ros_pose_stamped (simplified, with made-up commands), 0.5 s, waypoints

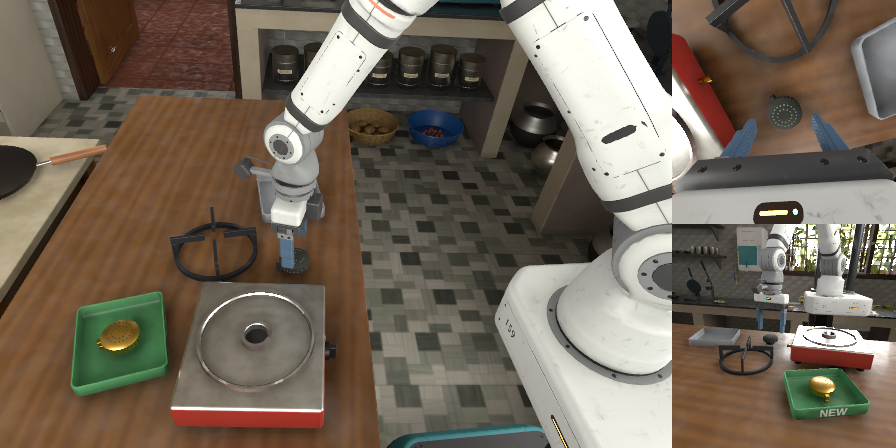R 474 -271 61, 0 -1 -100, -31 -95 1, 76. Base. Camera 503 336 642, -12 -74 -66, -99 12 5
pose: {position: {x: 0.4744, y: -0.2707, z: 0.0606}, orientation: {x: 0.988, y: -0.157, z: 0.000, w: 0.003}}
gripper: {position: 0.0760}
base: {forward: 0.0000, left: 0.0000, turn_left: 0.000}

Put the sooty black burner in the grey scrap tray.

pose: {position: {x: 0.4755, y: -0.2722, z: 0.0180}, orientation: {x: 0.988, y: -0.153, z: 0.000, w: 0.003}}
base: {forward: 0.0002, left: 0.0000, turn_left: 0.000}
